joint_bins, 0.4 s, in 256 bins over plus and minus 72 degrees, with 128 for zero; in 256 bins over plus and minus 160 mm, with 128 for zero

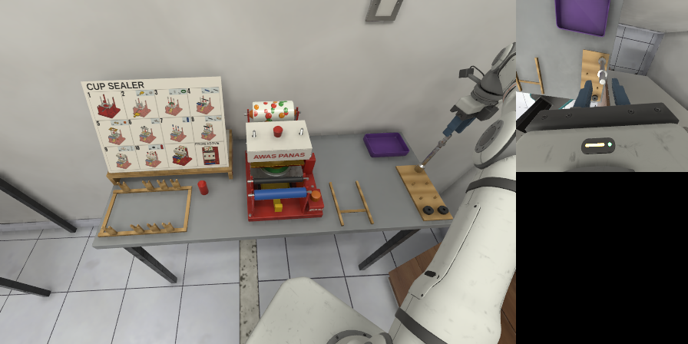R joints -2 57 43 0 80 -53, 789 22 217, 0 0 -100, 82 -58 0, 36. Torso joints 463. Base. Head 36 53. Camera -17 194 736, 48 35 -80, 59 -81 0

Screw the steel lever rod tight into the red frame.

128 130 133 128 121 128 83 128 128 128 128 128 128
